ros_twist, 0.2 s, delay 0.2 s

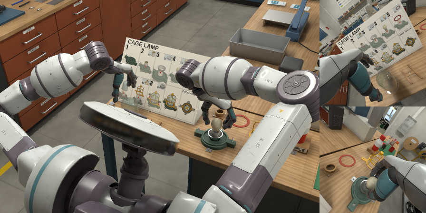R 708 -54 99, -1 0 -100, 24 -97 -1, 49, tips 21 23 153, 33 92 154, 9 93 154. L 678 358 145, 1 0 -100, -100 2 -1, 103, tips 21 4 154, 34 -119 155, 9 -119 154. Base. Camera -391 -361 1021, 71 36 -60, 45 -89 -1

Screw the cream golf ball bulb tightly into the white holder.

right_twist: {linear: {x: -0.002, y: -0.002, z: -0.001}, angular: {x: 0.02, y: -0.04, z: 1.97}}
right_gripper: {position: 0.049}
right_thumb: {thumb_x: 0.000, thumb_y: 0.000, thumb_z: 0.000}
right_index: {index_x: 0.000, index_y: 0.000, index_z: 0.000}
right_middle: {middle_x: 0.000, middle_y: 0.000, middle_z: 0.000}
left_twist: {linear: {x: 0.000, y: 0.000, z: 0.000}, angular: {x: 0.00, y: 0.00, z: 0.00}}
left_gripper: {position: 0.103}
left_thumb: {thumb_x: 0.000, thumb_y: 0.000, thumb_z: 0.000}
left_index: {index_x: 0.000, index_y: 0.000, index_z: 0.000}
left_middle: {middle_x: 0.000, middle_y: 0.000, middle_z: 0.000}
cmd_vel: {linear: {x: 0.000, y: 0.000}, angular: {z: 0.00}}
